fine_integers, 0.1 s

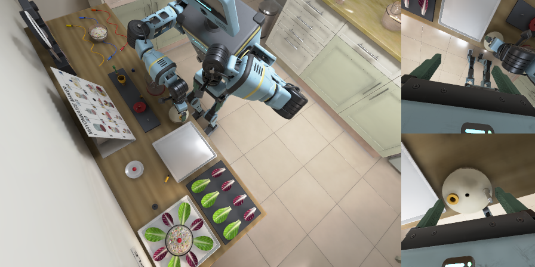R 425 87 894, 0 0 -100, -28 -96 0, 110. L 413 240 1183, 0 0 -100, 0 -100 0, 110. Base. Camera 774 469 1819, -34 -20 -92, -70 71 10
42511,8662,89369,31084,-4417,27,11000,41257,24009,118292,31407,31,11,11000,0,0,0

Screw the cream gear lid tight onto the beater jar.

42494,8676,88311,31093,-4402,37,11000,41251,24004,118294,31407,31,11,11000,0,-1,0
